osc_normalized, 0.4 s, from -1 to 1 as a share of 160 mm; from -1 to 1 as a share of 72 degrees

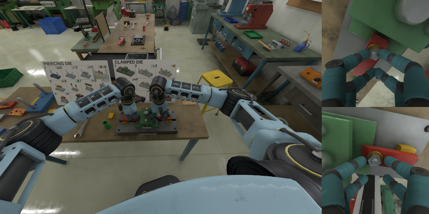R 443 -109 103, -8 1 -100, -8 -100 -1, 28, tips 19 -22 131, 19 22 131, -19 21 131, -19 -21 131. L 491 45 102, -2 8 -100, -97 -22 0, 12, tips 20 13 130, 19 -16 131, -19 -4 130, -19 5 130. Base. Camera 126 -23 624, 59 -17 -79, -28 -96 0

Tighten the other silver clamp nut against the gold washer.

[0.000, 0.000, 0.000, 0.000, 0.000, 0.000, 0.46, 0.000, 0.000, 0.000, 0.000, 0.000, 0.000, 0.000, 0.000, 0.000, 0.000, 0.000, 0.000, 0.003, 0.003, 0.002, 0.001, 0.003, -0.020, 1.00, 0.000, 0.000, 0.000, 0.000, 0.000, 0.000, 0.000, 0.000, 0.000, 0.000, 0.000, 0.000, 0.000, 0.000, 0.000]
